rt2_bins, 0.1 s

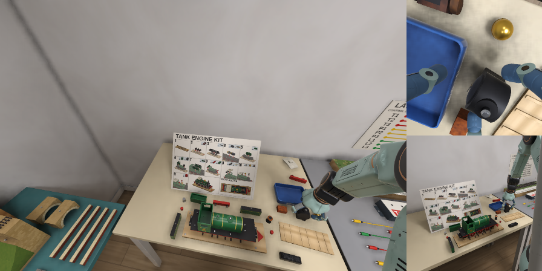R 437 -171 45, 18 -4 -98, -97 19 -18, 67, tips 0 -42 146, 36 21 146, -35 21 146. Base. Camera 58 224 716, 77 12 -63, 16 -99 0

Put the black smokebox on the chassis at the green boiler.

0 128 128 128 128 128 128 141 128 128 128 125 126 129 131 125 129 128 128 128
